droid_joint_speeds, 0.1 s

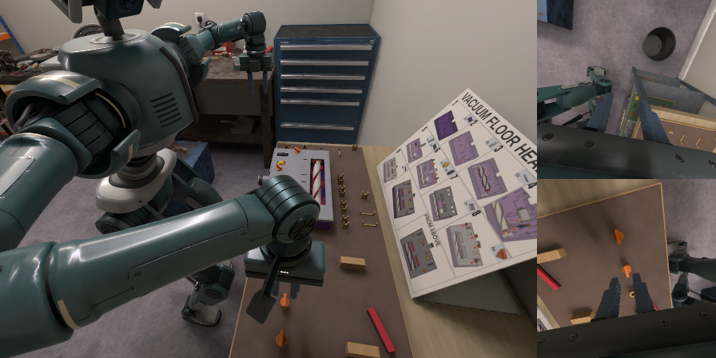R joints 111 69 -117 109 -86 81 -51, 417 -344 90, 0 0 -100, -100 2 0, 20. L joints 118 95 -100 140 -79 103 -45, 260 346 165, 0 1 -100, 100 0 0, 40. Torso joints 354. Base. Camera 430 -528 507, -13 74 -66, 99 14 -4

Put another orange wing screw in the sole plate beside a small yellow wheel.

[-0.16, -0.03, -0.04, -0.01, -0.11, -0.17, 0.04, 0.82, 0.00, 0.01, 0.00, 0.01, 0.00, 0.00, 0.00, 0.64, 0.000, 0.000, 0.000, 0.00]
